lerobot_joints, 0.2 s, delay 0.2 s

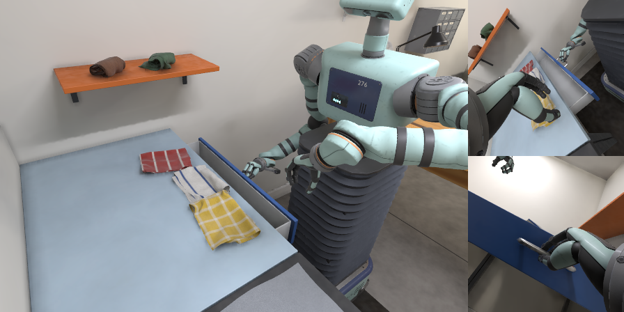R joints -20 -2 11 86 154 -64 -110, 335 -225 705, 79 41 -46, 50 -1 86, 0, tips 13 38 102, 20 49 105, 3 40 103. L joints 85 72 -78 111 134 -59 -28, 448 139 972, 0 0 -100, 0 100 0, 36, tips 13 -15 104, 18 -64 106, 3 -64 105. Torso joints 235. Base. Camera 924 502 1414, -49 -69 -53, -82 56 3
{"right_j1.pos": -20.5, "right_j2.pos": -2.4, "right_j3.pos": 10.6, "right_j4.pos": 85.5, "right_j5.pos": 154.3, "right_j6.pos": -63.9, "right_j7.pos": -110.1, "right_grip.pos": 0, "right_thumb_x.pos": 13.2, "right_thumb_y.pos": 38.1, "right_thumb_z.pos": 102.1, "right_index_x.pos": 19.6, "right_index_y.pos": 48.6, "right_index_z.pos": 105.3, "right_middle_x.pos": 3.4, "right_middle_y.pos": 39.9, "right_middle_z.pos": 103.2, "left_j1.pos": 85.3, "left_j2.pos": 71.9, "left_j3.pos": -77.9, "left_j4.pos": 110.9, "left_j5.pos": 133.8, "left_j6.pos": -58.9, "left_j7.pos": -27.8, "left_grip.pos": 45, "left_thumb_x.pos": 12.5, "left_thumb_y.pos": -15.2, "left_thumb_z.pos": 104.3, "left_index_x.pos": 17.8, "left_index_y.pos": -63.9, "left_index_z.pos": 105.6, "left_middle_x.pos": 3.5, "left_middle_y.pos": -63.8, "left_middle_z.pos": 105.4, "t1.pos": 235.0, "forward.pos": 0.0, "left.pos": 0.0, "turn_left.pos": 0.0}

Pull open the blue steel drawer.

{"right_j1.pos": -21.1, "right_j2.pos": -2.3, "right_j3.pos": 10.5, "right_j4.pos": 85.9, "right_j5.pos": 154.3, "right_j6.pos": -64.4, "right_j7.pos": -109.9, "right_grip.pos": 0, "right_thumb_x.pos": 16.7, "right_thumb_y.pos": 58.9, "right_thumb_z.pos": 90.3, "right_index_x.pos": 15.9, "right_index_y.pos": 28.3, "right_index_z.pos": 95.3, "right_middle_x.pos": 3.8, "right_middle_y.pos": 34.7, "right_middle_z.pos": 99.9, "left_j1.pos": 85.2, "left_j2.pos": 71.5, "left_j3.pos": -77.9, "left_j4.pos": 110.1, "left_j5.pos": 134.2, "left_j6.pos": -59.2, "left_j7.pos": -28.1, "left_grip.pos": 44, "left_thumb_x.pos": 12.6, "left_thumb_y.pos": -14.9, "left_thumb_z.pos": 104.3, "left_index_x.pos": 17.7, "left_index_y.pos": -64.0, "left_index_z.pos": 105.6, "left_middle_x.pos": 3.5, "left_middle_y.pos": -64.0, "left_middle_z.pos": 105.4, "t1.pos": 235.1, "forward.pos": -81.3, "left.pos": 0.0, "turn_left.pos": 0.0}
